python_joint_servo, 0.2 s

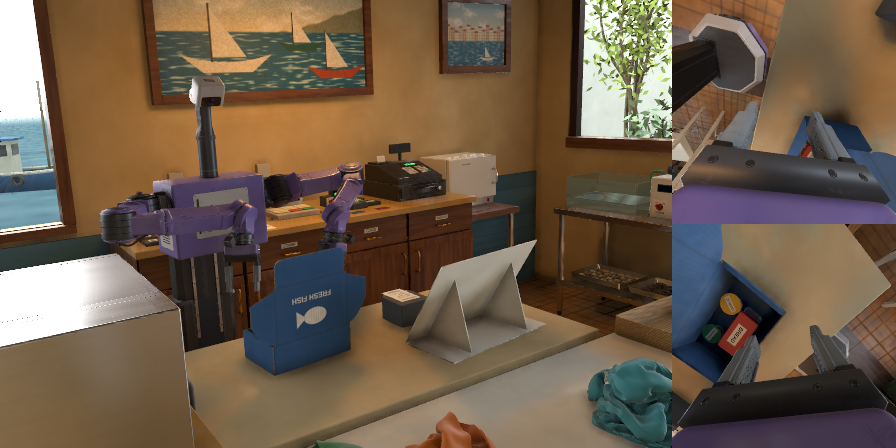R joints 94 37 86 119 -61 -117 -18, 433 -103 201, 19 -16 -97, -65 -76 0, 69. L joints 122 75 46 131 -63 -77 -16, 380 237 143, 1 -21 -98, 100 3 0, 69. Torso joints 786. Base. Camera 1961 -887 726, -79 58 -20, 60 80 -5
right.servo_j([1.644, 0.646, 1.506, 2.086, -1.059, -2.041, -0.316])
right.gripper.move(0.069)
left.servo_j([2.129, 1.312, 0.802, 2.288, -1.106, -1.351, -0.278])
left.gripper.move(0.069)
torso.move(0.786)
base.move(0.000, 0.000, 0.000)

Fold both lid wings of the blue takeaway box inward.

right.servo_j([1.655, 0.657, 1.520, 1.991, -1.007, -2.029, -0.332])
right.gripper.move(0.050)
left.servo_j([2.132, 1.199, 0.840, 2.189, -1.013, -1.348, -0.306])
left.gripper.move(0.050)
base.move(0.000, 0.000, 0.001)
